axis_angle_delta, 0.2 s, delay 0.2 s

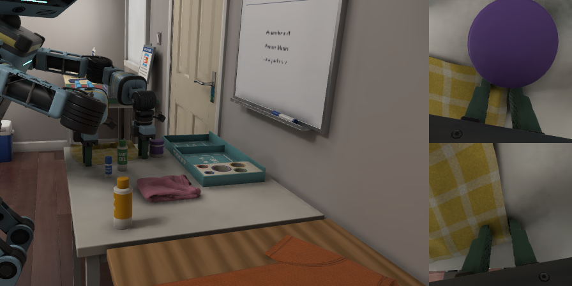R 352 -79 793, -2 3 -100, 24 -97 -3, 24. L 550 -12 793, 0 3 -100, 30 -95 -3, 25. Base. Camera 390 -1451 1248, 28 92 -26, 96 -27 7

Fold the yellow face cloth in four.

right position: -0.1 0.5 -0.3; rotation: -0.74 0.67 0.12 0.3; gripper: 1.6
left position: -0.1 0.6 -0.3; rotation: 0.70 -0.55 0.45 0.1; gripper: 1.7
base: 0.0 0.0 0.0
